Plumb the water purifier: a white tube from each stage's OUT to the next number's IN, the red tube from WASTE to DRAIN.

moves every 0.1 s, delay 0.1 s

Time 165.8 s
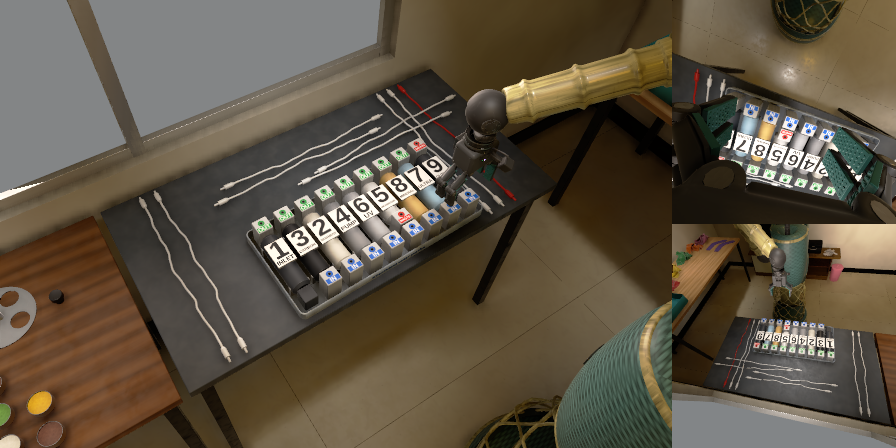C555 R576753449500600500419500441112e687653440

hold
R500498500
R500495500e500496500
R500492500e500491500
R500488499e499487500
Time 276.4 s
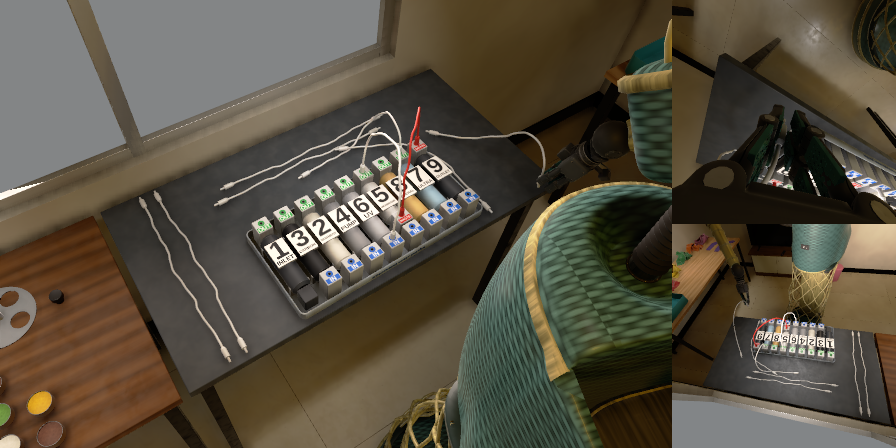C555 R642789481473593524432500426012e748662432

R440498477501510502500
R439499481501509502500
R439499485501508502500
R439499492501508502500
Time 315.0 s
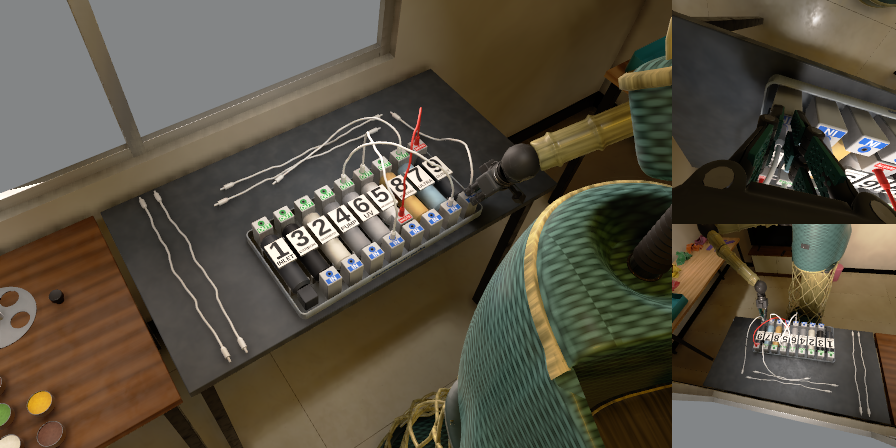C555 R598801481479592532416500446012e713686465

hold
hold
hold
R500499499
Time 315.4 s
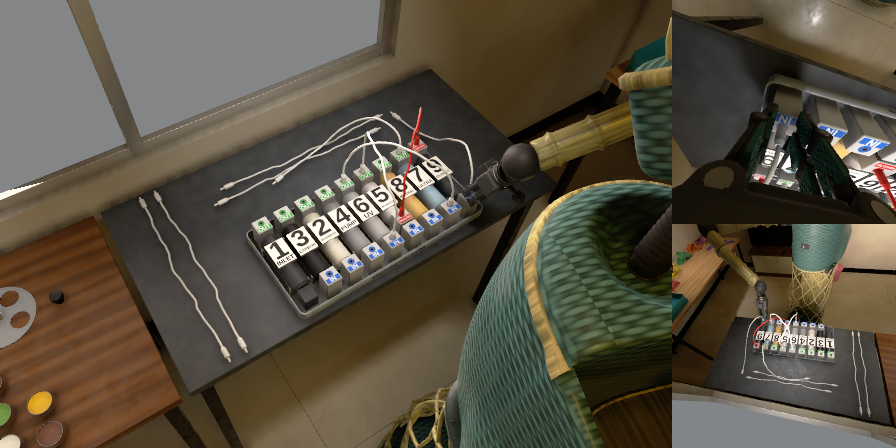C555 R598801481479592532416500446026e713686465

R501496499
R502492498501500500500
R504486494
R506480490500500500503
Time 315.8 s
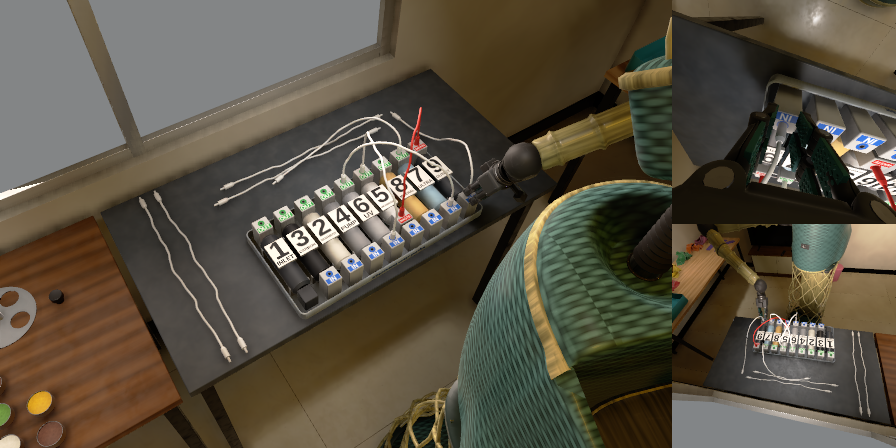C555 R599799480479592533416500446026e714685465

R506472487498501499500
R503465486496502497500
R495458490493503495500e493468502
R486453496489505493500e482466507
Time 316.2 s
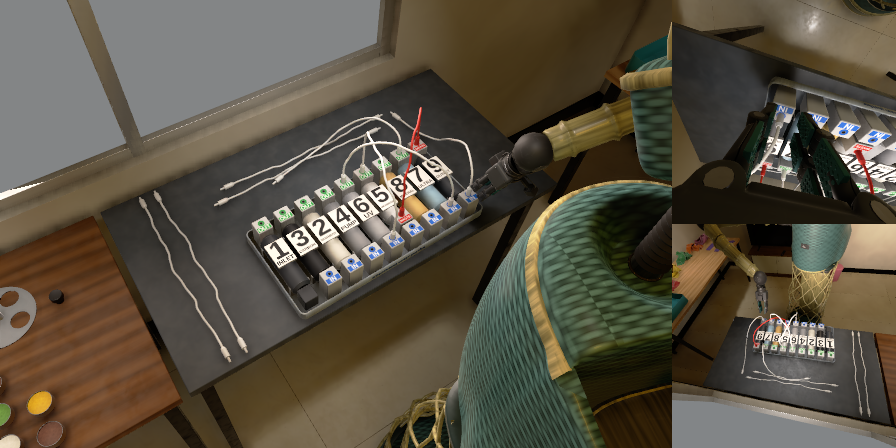C555 R601786475482594530415500448029e717677462

R475452503485507491500e470470513
R465453508481509490500e456472518
R457456512478511489500e444475522
R453459514476512489500e439483522
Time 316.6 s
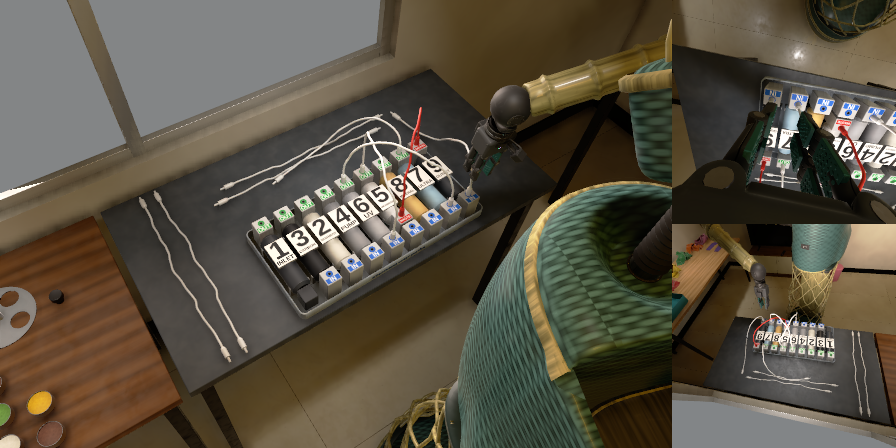C555 R590765477496600508409500458029e706664467

R449463515474513490500e436495521
R446466515473514492500e438502518
R444470517474514494500e439511516
R443475519474514495503e438519514
